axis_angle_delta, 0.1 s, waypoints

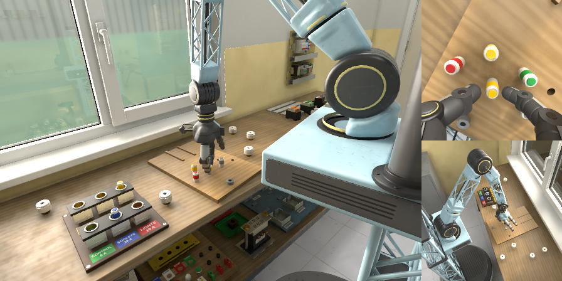R 516 14 62, 0 0 -100, 45 -89 0, 30, tips 0 -28 176, 30 125 157, 0 25 178, -30 124 157. Camera -50 644 544, 60 -69 -41, -77 -64 -5

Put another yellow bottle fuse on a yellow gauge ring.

position: 0.0 0.0 -0.3; rotation: 0.34 -0.94 -0.06 0.2; gripper: 3.0; thumb: 0.0 0.0 0.0; index: 0.0 0.0 0.0; middle: 0.0 0.1 0.0; ring: 0.0 -0.1 0.1
